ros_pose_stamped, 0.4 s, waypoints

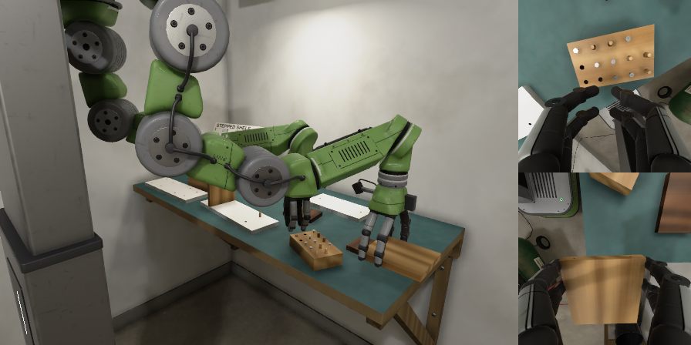R 459 -382 131, 0 0 -100, 100 2 0, 113, tips 19 -68 148, 18 62 148, -18 62 148, -18 -67 147. L 464 -118 96, 0 1 -100, -59 -81 -1, 16, tips 18 16 147, 18 -16 146, -18 -16 147, -18 16 146. Base. Camera -219 -672 503, 67 69 -28, 72 -69 0
right_pose: {position: {x: 0.4594, y: -0.3823, z: 0.1311}, orientation: {x: 0.699, y: 0.715, z: 0.000, w: 0.002}}
right_gripper: {position: 0.1133}
right_thumb: {thumb_x: 0.0189, thumb_y: -0.0675, thumb_z: 0.1476}
right_index: {index_x: 0.0184, index_y: 0.0617, index_z: 0.1476}
right_middle: {middle_x: -0.0184, middle_y: 0.0619, middle_z: 0.1476}
right_ring: {ring_x: -0.0184, ring_y: -0.0666, ring_z: 0.1467}
left_pose: {position: {x: 0.4635, y: -0.1175, z: 0.0955}, orientation: {x: -0.951, y: 0.308, z: 0.002, w: 0.005}}
left_gripper: {position: 0.0161}
left_thumb: {thumb_x: 0.0182, thumb_y: 0.0162, thumb_z: 0.1466}
left_index: {index_x: 0.0184, index_y: -0.0159, index_z: 0.1462}
left_middle: {middle_x: -0.0184, middle_y: -0.0159, middle_z: 0.1467}
left_ring: {ring_x: -0.0184, ring_y: 0.0159, ring_z: 0.1465}
base: {forward: 0.0000, left: 0.0000, turn_left: 0.000}

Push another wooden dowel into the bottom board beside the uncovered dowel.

right_pose: {position: {x: 0.4593, y: -0.3823, z: 0.1316}, orientation: {x: 0.699, y: 0.715, z: 0.000, w: 0.002}}
right_gripper: {position: 0.0985}
right_thumb: {thumb_x: 0.0189, thumb_y: -0.0316, thumb_z: 0.1496}
right_index: {index_x: 0.0184, index_y: -0.0044, index_z: 0.1361}
right_middle: {middle_x: -0.0184, middle_y: -0.0043, middle_z: 0.1361}
right_ring: {ring_x: -0.0184, ring_y: 0.0094, ring_z: 0.1337}
left_pose: {position: {x: 0.4405, y: -0.1865, z: 0.0808}, orientation: {x: -0.869, y: 0.496, z: 0.000, w: -0.001}}
left_gripper: {position: 0.0167}
left_thumb: {thumb_x: 0.0181, thumb_y: 0.0163, thumb_z: 0.1466}
left_index: {index_x: 0.0184, index_y: -0.0167, index_z: 0.1461}
left_middle: {middle_x: -0.0184, middle_y: -0.0160, middle_z: 0.1466}
left_ring: {ring_x: -0.0184, ring_y: 0.0166, ring_z: 0.1464}
base: {forward: -0.0001, left: 0.0000, turn_left: 0.000}
